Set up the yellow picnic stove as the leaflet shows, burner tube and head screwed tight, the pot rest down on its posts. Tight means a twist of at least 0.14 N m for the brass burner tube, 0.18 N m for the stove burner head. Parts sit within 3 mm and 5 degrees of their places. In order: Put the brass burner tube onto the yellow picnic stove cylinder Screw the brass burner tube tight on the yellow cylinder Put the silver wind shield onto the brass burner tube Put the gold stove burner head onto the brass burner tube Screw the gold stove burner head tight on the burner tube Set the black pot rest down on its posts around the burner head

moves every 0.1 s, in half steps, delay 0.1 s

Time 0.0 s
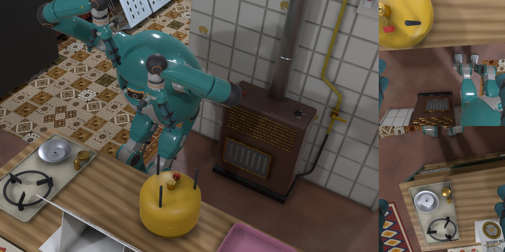C542 R436768650500600501581501441126t500425646i512574647m488574647e379746682 L491786580500600500419500559126t500575645i512426647m488426647e556762592

hold
R501492502 L501492502
R503476503498500501500e504476507 L502476501498500501500e501482502
R503460503e507458510 L503458503e503464503
R503456503e505452511 L501454502e504454505
R499468498e502464508 L498468499e501460504
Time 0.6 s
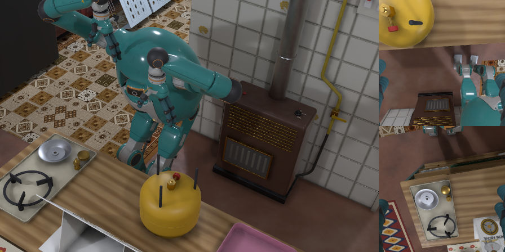C542 R436762651499600500581500441126t500425646i512574647m488574647e380741683 L491779581499600499419500559126t500575645i512426647m488426647e556759592

R496486495502500499500e501482502 L497486497502500499500e498478501
R494500493 L497502497
R497504497 L499504496
hold
hold
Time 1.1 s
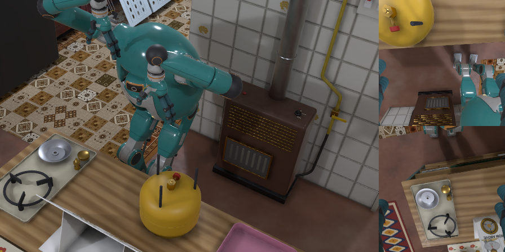C542 R436760650500600501581501441126t500425646i512574647m488574647e380737684 L491777580500600500419500559126t500575645i512426647m488426647e556754592

hold
B500501501
B501504503
B502508506
B503512509
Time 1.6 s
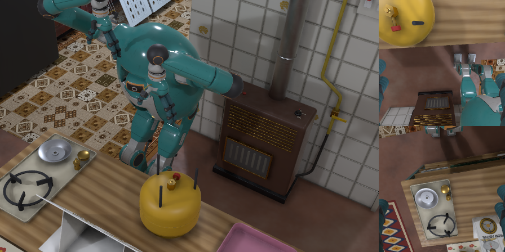C542 R437759649500600500581500441126t500425646i512574647m488574647e381737683 L492777580500600500419500558126t500575645i512426647m488426647e557753592

B504517512
B506521515
B506524518
B507527521
B507530523
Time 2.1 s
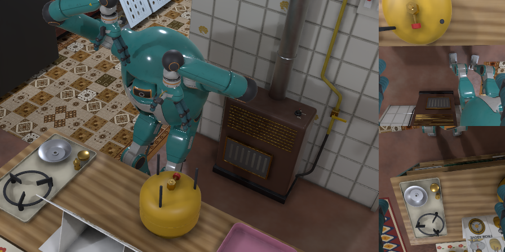C542 R447759638500600500584501446126t500425646i512574647m488574647e388736671 L506777572500600500416500554126t500575645i512426647m488426647e569753588

B508533525
B508535526
B509536527
B509538528
B509539528
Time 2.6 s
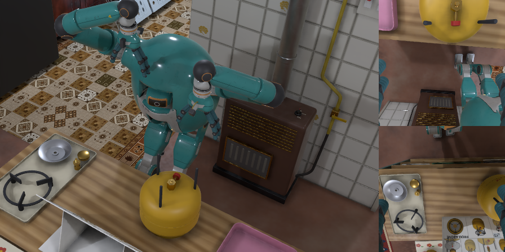C542 R467759620499600500589501454126t500425646i512574647m488574647e404736648 L532777560500600500411500545126t500575645i512426647m488426647e592753583

B509538528
B509538529
B509537528
B509536527
B509534526
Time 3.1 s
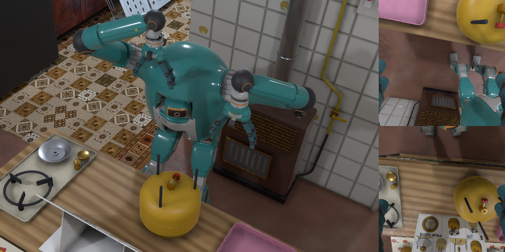C542 R490759603499600500593501464126t500425646i512574647m488574647e425736624 L561777550500600500407500536126t500575645i512426647m488426647e619753579

B508532524
B507529522
B506526520
B506523517
B505519514
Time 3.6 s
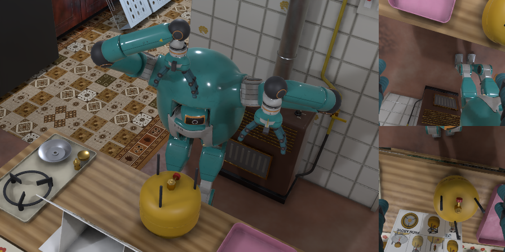C542 R510759591499600500596501472126t500425646i512574647m488574647e444736605 L585777544500600500404500528126t500575645i512426647m488426647e641753578

B504516511
L498500502 B503511508
B502507505
hold
hold
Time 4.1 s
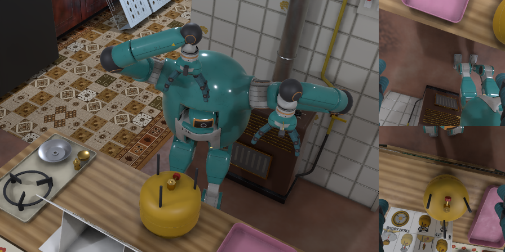C542 R518759587499600500597501475126t500425646i512574647m488574647e453736598 L595777542500600500403500524126t500575645i512426647m488426647e651753578

hold
E493499
E472497
E441493
E408490
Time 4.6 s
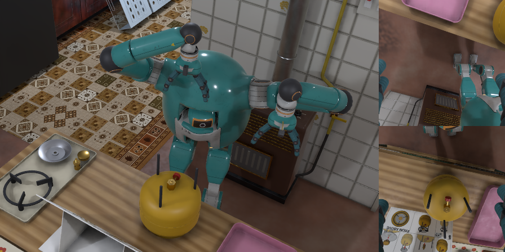C542 R518759587499600500597501475126t500425646i512574647m488574647e453736598 L595777543500600500403500524126t500575645i512426647m488426647e651753578

E380486
E361484
E354483
E359484
E376486
